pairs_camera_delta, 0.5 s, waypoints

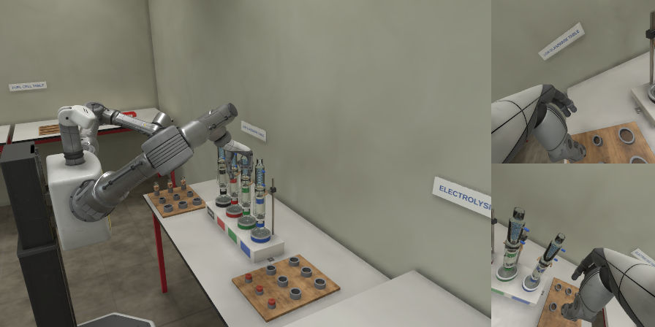R -19 39 1389, 3 94 35, 95 -13 28, 32, tips 13 17 134, 17 84 136, 7 47 80, -11 43 71. L -326 -41 2012, 2 94 34, -69 26 -68, 63, tips 12 -11 134, 26 -90 135, 7 -90 135, -11 -44 71. Base. Camera 924, -2 -94 -35

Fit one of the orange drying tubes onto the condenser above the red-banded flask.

R: position x=+0 y=+0 z=+0 grip=+1 thumb thumb_x=+0 thumb_y=+0 thumb_z=+0 middle middle_x=+0 middle_y=+0 middle_z=+0 ring ring_x=+0 ring_y=+0 ring_z=+0 | L: position x=-42 y=+87 z=+180 rotation rx=+0.2 ry=-15.2 rz=-5.8 grip=+1 thumb thumb_x=+0 thumb_y=+0 thumb_z=+0 index index_x=+0 index_y=+0 index_z=+0 middle middle_x=+0 middle_y=+0 middle_z=+0 ring ring_x=+0 ring_y=+0 ring_z=+0 | base forward=+0 left=+0 turn_left=+0.0
